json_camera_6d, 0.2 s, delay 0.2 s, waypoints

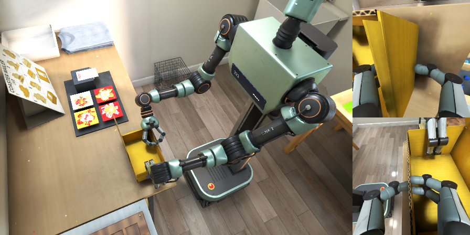R -103 138 1098, 25 96 9, -92 27 -29, 0, tips 0 -9 128, 12 6 129, -12 7 129. L -118 273 1047, -25 27 93, 34 92 -18, 18, tips 0 14 126, 12 -21 130, -12 -20 130. Base. Camera 1028, 7 -57 -82
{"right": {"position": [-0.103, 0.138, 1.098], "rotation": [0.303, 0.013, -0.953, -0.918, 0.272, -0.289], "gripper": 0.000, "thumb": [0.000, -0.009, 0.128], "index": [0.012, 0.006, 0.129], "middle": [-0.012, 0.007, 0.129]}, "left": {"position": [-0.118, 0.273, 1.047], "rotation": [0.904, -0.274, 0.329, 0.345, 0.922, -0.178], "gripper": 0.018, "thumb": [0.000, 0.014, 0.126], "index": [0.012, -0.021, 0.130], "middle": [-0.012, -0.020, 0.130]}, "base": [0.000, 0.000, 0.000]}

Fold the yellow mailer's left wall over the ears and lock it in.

{"right": {"position": [-0.101, 0.143, 1.109], "rotation": [0.293, 0.025, -0.956, -0.922, 0.274, -0.275], "gripper": 0.000, "thumb": [0.000, 0.003, 0.120], "index": [0.012, -0.005, 0.124], "middle": [-0.012, -0.005, 0.123]}, "left": {"position": [-0.117, 0.271, 1.043], "rotation": [0.865, -0.163, 0.475, 0.215, 0.975, -0.057], "gripper": 0.001, "thumb": [0.000, 0.006, 0.123], "index": [0.012, -0.008, 0.125], "middle": [-0.012, -0.008, 0.124]}, "base": [0.000, -0.001, 0.000]}
